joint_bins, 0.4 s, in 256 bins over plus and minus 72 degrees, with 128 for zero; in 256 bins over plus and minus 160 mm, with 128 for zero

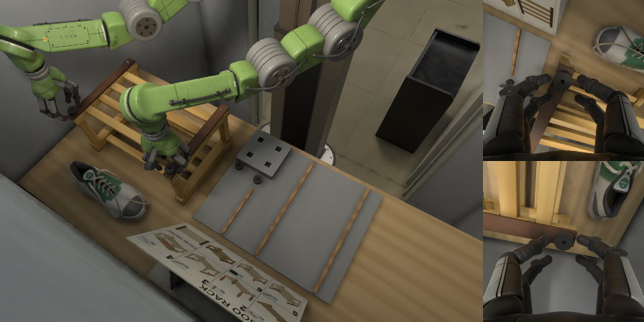R joints 27 46 11 50 129 136 87, 601 -466 212, -1 0 -100, 97 26 0, 40, tips 18 -28 146, 18 28 147, -18 28 146, -18 -28 146. L joints -29 30 39 35 132 131 -86, 574 -75 212, 0 1 -100, 39 -92 -1, 40, tips 18 28 147, 18 -28 146, -18 -28 146, -18 27 147. Torso joints 828. Base. Camera 822 372 1024, -38 -31 -87, -57 82 -4

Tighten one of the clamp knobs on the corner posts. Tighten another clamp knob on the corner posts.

128 128 128 128 129 127 123 82 128 128 128 128 128 128 128 128 128 128 128 128 128 128 127 129 128 128 134 82 128 128 128 128 128 128 128 128 128 128 128 128 128 128 128 128
